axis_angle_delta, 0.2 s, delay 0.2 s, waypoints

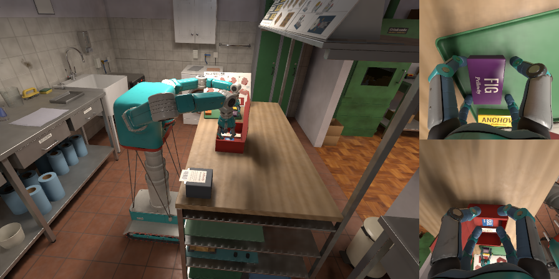R 494 -216 176, 8 25 -97, -71 70 12, 43, tips 0 -28 124, 28 0 123, 0 28 123, -28 0 123. L 544 420 17, 0 0 -100, -78 -63 0, 93, tips 0 53 123, 53 0 123, 0 -53 123, -54 0 123. Base. Camera 479 -1111 688, -7 85 -52, 100 10 3

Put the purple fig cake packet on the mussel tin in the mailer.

right position: 0.0 0.0 0.0; gripper: 4.3; thumb: 0.0 0.0 0.0; index: 0.1 0.0 0.0; middle: 0.0 0.0 0.0; ring: 0.0 0.0 0.0
left position: 0.0 0.0 0.0; rotation: 0.28 0.18 -0.94 0.7; gripper: 7.5; thumb: 0.0 -1.3 0.0; index: -1.2 0.0 0.0; middle: 0.0 1.2 0.0; ring: 1.2 0.0 0.0
base: 0.0 0.0 0.0
